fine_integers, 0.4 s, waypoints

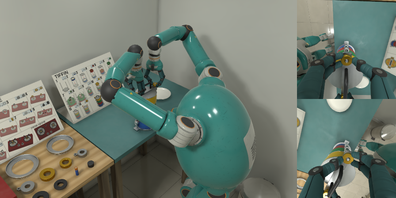R 343 -146 1105, -1 -1 -100, -99 -17 1, 16, tips 0 -15 144, 12 19 146, -12 17 146. L 389 -15 1104, 0 -1 -100, 94 -35 1, 19, tips 0 21 145, 12 -15 147, -12 -16 146. Base. Camera -191 1120 1945, 34 -75 -57, -91 -41 0
34276,-14563,110508,23835,-20167,3,1615,0,-1523,14425,1152,1900,14587,-1151,1703,14573,38925,-1525,110395,25777,17823,0,1925,0,2073,14491,1152,-1526,14670,-1151,-1598,14632,0,0,0

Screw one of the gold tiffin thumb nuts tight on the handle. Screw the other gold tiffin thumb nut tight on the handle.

34256,-14589,110524,23764,-20273,16,127,0,1351,12805,1152,-503,13503,-1152,-668,13541,38896,-1667,110358,27373,15109,-21,197,0,-1133,12871,1152,1210,13335,-1152,602,13532,8,-3,0
